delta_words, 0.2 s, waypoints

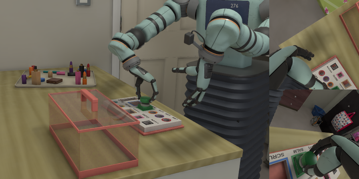R 50 332 1081, 0 100 0, 89 0 -46, 32, tips 13 17 105, 20 62 105, 6 62 106. L 136 229 860, -60 49 64, -34 -87 35, 81, tips 13 10 103, 18 -89 104, 3 -90 105. Base. Camera 1195, 1 27 96, 100 -4 0

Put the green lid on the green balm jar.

R down 1 tipnear 1 close 15t501507498i500496500m500497499 B500500500
